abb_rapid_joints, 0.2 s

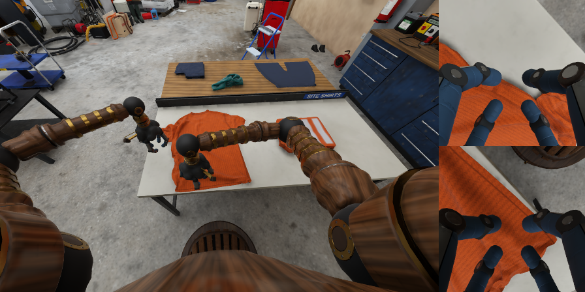R joints 19 65 -98 123 64 -98 14, 412 77 138, 0 -1 -100, -2 100 -1, 45, tips 0 -32 179, 32 0 179, 0 32 179, -32 0 179. L joints 60 79 -102 108 76 -82 -44, 633 314 137, -1 0 -100, 7 100 0, 45, tips 0 32 179, 32 0 179, 0 -32 179, -32 0 179. Torso joints 423. Base. Head -5 55. Camera 109 -4 836, 57 -5 -82, -9 -100 0
T_ROB_R: MoveAbsJ [18.6,64.6,-97.7,123.4,64.2,-98.2,13.7], vmax, fine, tool0;
T_ROB_R: g_MoveTo 44.7;
T_ROB_R: Set_thumb [0.0,-32.4,179.0];
T_ROB_R: Set_index [31.9,0.2,178.8];
T_ROB_R: Set_middle [0.1,32.0,178.6];
T_ROB_R: Set_ring [-32.0,-0.2,178.9];
T_ROB_L: MoveAbsJ [59.7,79.4,-101.9,107.5,76.2,-82.1,-44.2], vmax, fine, tool0;
T_ROB_L: g_MoveTo 44.5;
T_ROB_L: Set_thumb [0.0,32.3,178.6];
T_ROB_L: Set_index [32.3,0.2,178.7];
T_ROB_L: Set_middle [0.1,-31.9,178.9];
T_ROB_L: Set_ring [-32.1,-0.1,178.5];
Set_torso [422.6];
Set_base [0.0,0.0,0.0];
Set_head [-5.0,54.9];

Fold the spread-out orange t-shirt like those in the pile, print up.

T_ROB_R: MoveAbsJ [13.7,64.1,-96.9,122.9,64.1,-98.4,17.7], vmax, fine, tool0;
T_ROB_R: g_MoveTo 44.8;
T_ROB_R: Set_thumb [0.0,-32.7,178.3];
T_ROB_R: Set_index [32.0,0.2,178.7];
T_ROB_R: Set_middle [0.1,32.1,178.6];
T_ROB_R: Set_ring [-32.1,-0.2,178.8];
T_ROB_L: MoveAbsJ [56.9,79.4,-100.4,100.3,77.3,-81.8,-46.3], vmax, fine, tool0;
T_ROB_L: g_MoveTo 44.1;
T_ROB_L: Set_index [32.4,0.3,178.7];
T_ROB_L: Set_middle [0.1,-31.8,178.8];
T_ROB_L: Set_ring [-32.2,-0.1,178.5];
Set_base [0.1,0.0,0.0];
Set_head [-5.1,55.0];
